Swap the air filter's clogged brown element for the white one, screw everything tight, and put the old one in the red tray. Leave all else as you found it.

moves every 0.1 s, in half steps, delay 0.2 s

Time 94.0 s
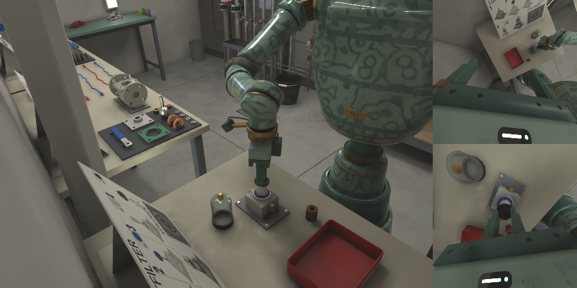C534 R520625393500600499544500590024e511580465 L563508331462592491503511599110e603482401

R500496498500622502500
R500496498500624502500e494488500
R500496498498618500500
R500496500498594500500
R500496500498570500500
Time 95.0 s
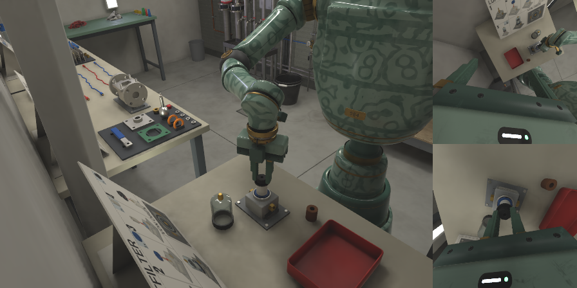C534 R520625393500600500586500449023e508575465 L563508331462592491503510599110e603482401

hold
hold
hold
R502498502500498500523
hold
hold
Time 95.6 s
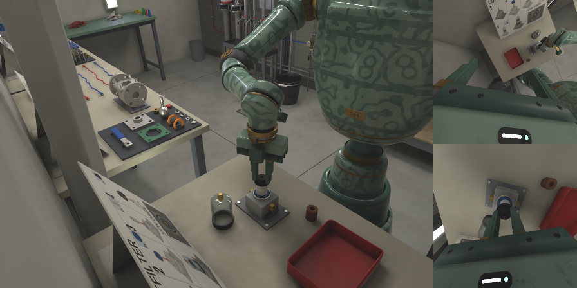C534 R520625393500600500590500456026e508575465 L563508331462592491503510599110e603482401

hold
R500500500500498500503
R500496500500492500500
R500490500500484500507
R498482500500466500500
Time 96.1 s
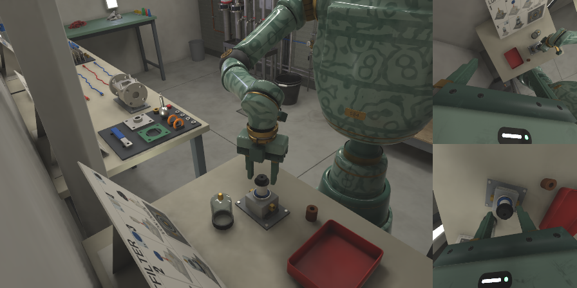C534 R520625393500600500591500458049e508575465 L563508331462592491503510599110e603482401

R492476498502442500509
R474472491502436500500
R450474481500446500508
R425484472500466500500
R407494466500486502503
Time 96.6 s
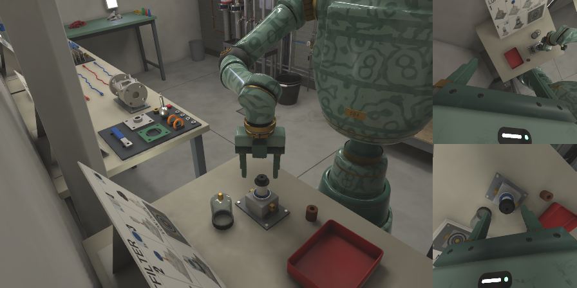C534 R516619391500600500600500497073e508572463 L563508331462592491503511599110e603482401

R411506468
R429516476
R456520485
R478516493
R492508496
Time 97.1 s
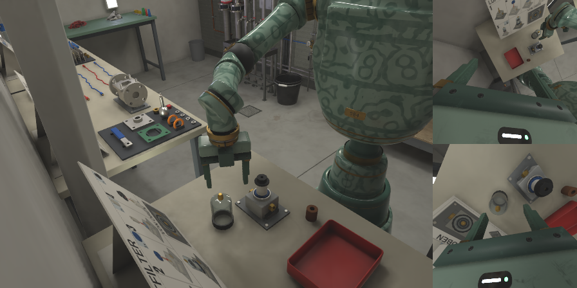C534 R496620384500600501600500508076e512567454 L563508331462592491503511599110e603482401

hold
R500502500
hold
hold
R502498502
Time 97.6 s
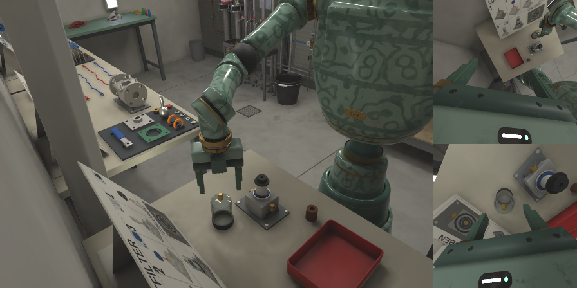C534 R494622383499600500600501508076e513568453 L563508331462592491503511599110e603482401

hold
hold
R500508500500488500500
R498520502500472500500
R498542502500442498500
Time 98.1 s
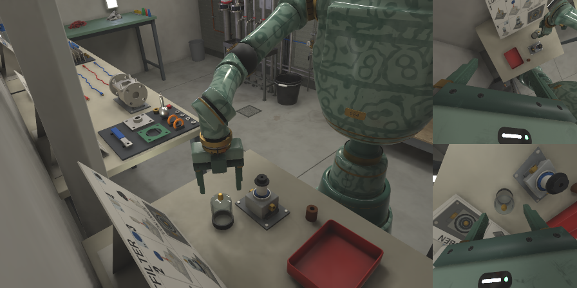C534 R494622383499600500600501508076e513568454 L563508331462592491503511599110e603482401

R498566502502412498500
R498576502500404500500
R500572500500412500500
R500554500500438500500
R500532500500468502468
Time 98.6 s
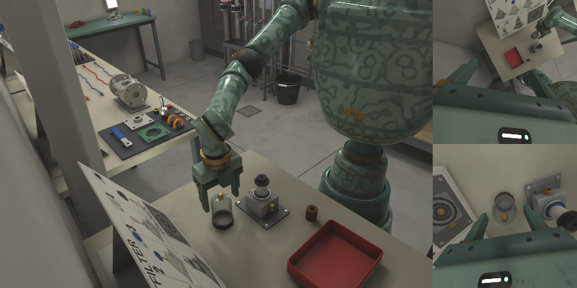C534 R493637384500600501575500566076e518572451 L563508331462592491503511599110e603482401

R500514502498488502500
hold
hold
hold
hold
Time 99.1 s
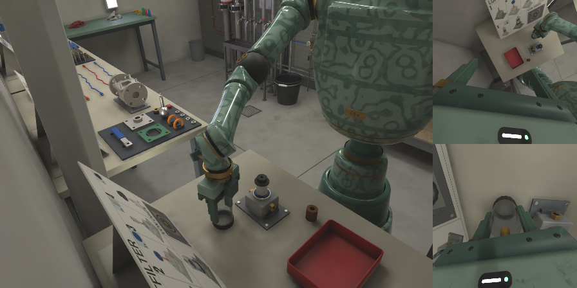C534 R494643383499600500558500582053e519573450 L563508331462592491503511599110e603482401

R500490500500492500500
R502474500500478500500
R506446502500450498500
R512422504502420498500
R520406506502398498500
R528402509502386498500
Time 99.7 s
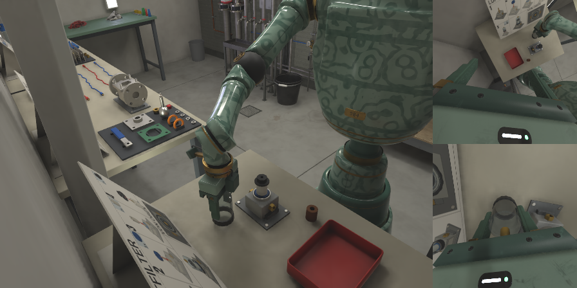C534 R494636384499600500535500594053e515572453 L563508331462592491503510599110e603482401

R540406515500382498500
R554416519502380498500
R571438524502380498500
R579462528502380498500
R577494528502380498500
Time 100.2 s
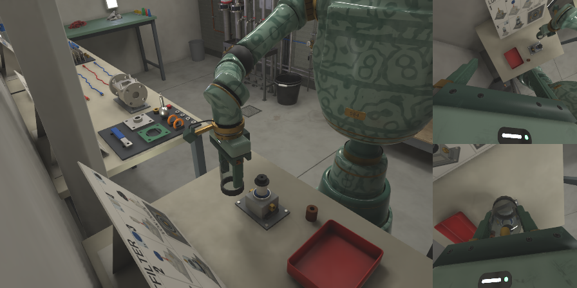C534 R504613387499600500436499577053e509570460 L563508331462592491503510599110e603482401

R567522524504380498500
R544544515502380498500
R522556507502382498500
R508556504502396498500
R502548502500414500500
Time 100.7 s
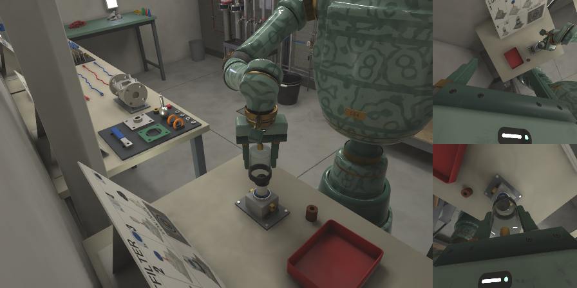C534 R520616393500600500402500479053e513580463 L563508331462592491503510599110e603482401

R500532502500444500500
R500518502500472500500
R500506500
hold
hold
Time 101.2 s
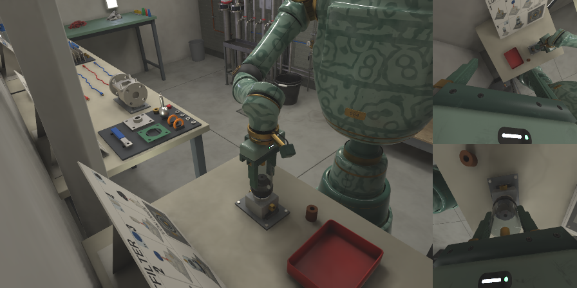C534 R520626393500600501428500431053e517586464 L563508331462592491503511599110e603482401

R502500500
hold
R500502500498498500500
R500502500
R500504500
R502508500
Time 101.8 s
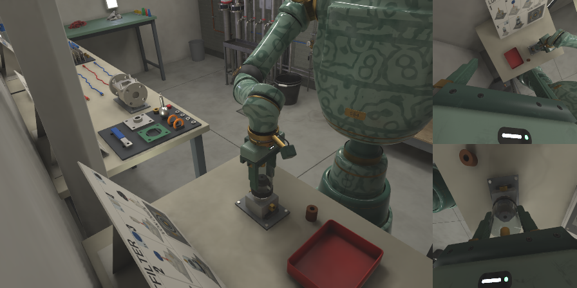C534 R520626393500600500428500430053e517587464 L563508331462592491503510599110e603482401

R502510500
R500510500
R500508500
R500506500
R502502500
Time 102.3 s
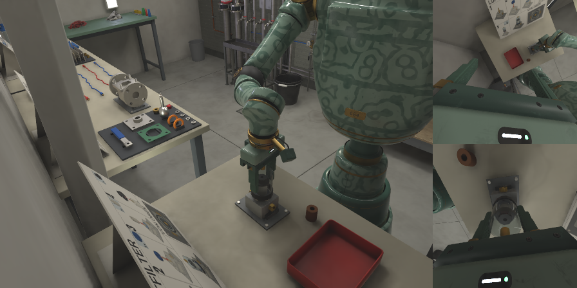C534 R520629393500600500428500430053e518588464 L563508331462592491503511599110e603482401

hold
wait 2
R502502500500550500500e504504498
R500502500500600500500
R500502500500622502500
R500502500500622502500
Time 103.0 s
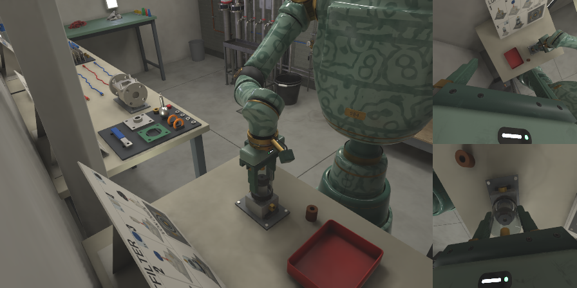C534 R520629393500600500414500449053e518588464 L563508331462592491503511599110e603482401

R500502500500624502500e500500500
R500502500500624502500
R500502500500624502500
R500502500500624502500
R500502500500624502500e500498500
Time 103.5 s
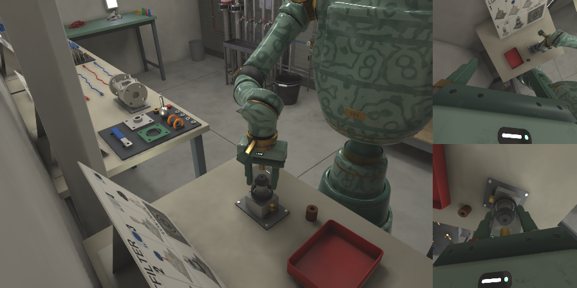C534 R520629393500600500416500554053e517587464 L563508331462592491503511599110e603482401

R500502502500624502500
R500502502500624504500
R500502502502624504500
R500502502502624502500e498498498
R500502502502624502500
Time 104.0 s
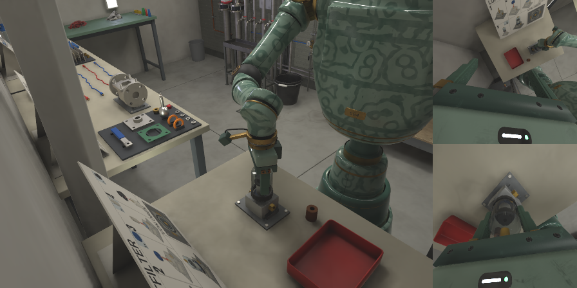C534 R520629393500600499512501599053e516586465 L563508331462592491503511599110e603482401

R500502502502622502500
R500502502502622502500
R502502502502624502500e500496498
R502502502502624502500
R502502502502622502500
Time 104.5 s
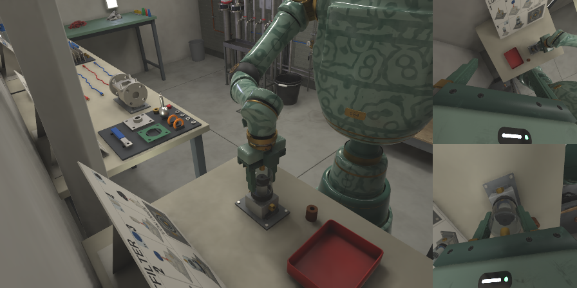C534 R520629393500600499595500532053e515585465 L563508331462592491503511599110e603482401

R502502502502622502500
R502502500502622502500e498496496
R502502500502622502500
R502502500502622502500
R502502500502622502500
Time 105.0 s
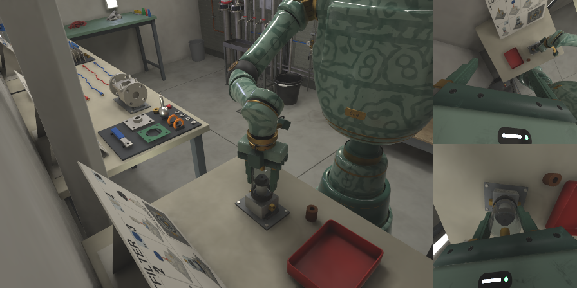C534 R520629393500600499570499429053e514584465 L563508331462592491503511599110e603482401

R502502500502622502500e500496496
R500502500502616502513
R500502500502574500500
R500500500502522500500
R500498500500456500500
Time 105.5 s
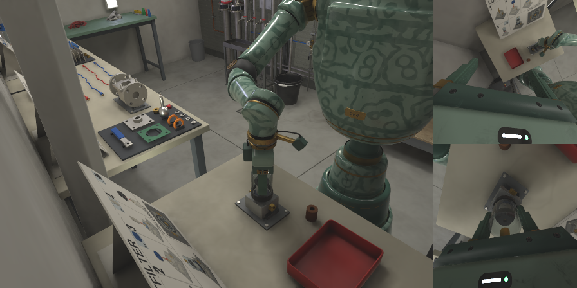C534 R520630393500600500473500404066e513582465 L563508331462592491503511599110e603482401

R500498502500406500500
R500498502500382500500
R500498500500380500500e508508500
R500498500500378500500
R500500502502378500500
